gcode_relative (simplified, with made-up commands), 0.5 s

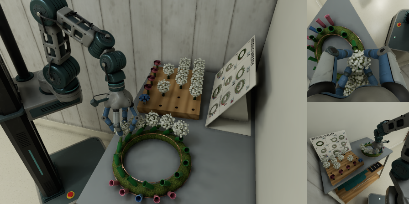R 210 -469 98, -11 -29 -95, 59 75 -30, 50, tips 0 -34 157, 35 0 157, 0 35 157, -33 0 157. Base. Camera -19 -1117 796, 38 66 -65, 86 -51 -2

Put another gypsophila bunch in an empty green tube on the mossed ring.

G91 G1 X3.2 Y7.9 Z25.5 A0.0 B0.0 C0.0 S75.1
M100 (thumb) 0.0 -12.7 1.1
M100 (index) 12.0 0.0 1.2
M100 (middle) 0.0 12.1 1.2
M100 (ring) -13.0 0.0 1.3
